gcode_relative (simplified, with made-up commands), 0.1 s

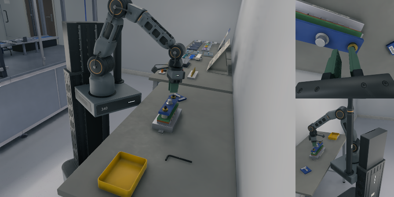R 408 217 149, 1 0 -100, -87 49 -1, 19. Base. Camera 1076 -477 520, -71 57 -41, 60 79 6

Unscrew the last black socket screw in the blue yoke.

G91 G1 X-3.8 Y6.0 Z0.6 A0.2 B-0.1 C-3.4 S19.0
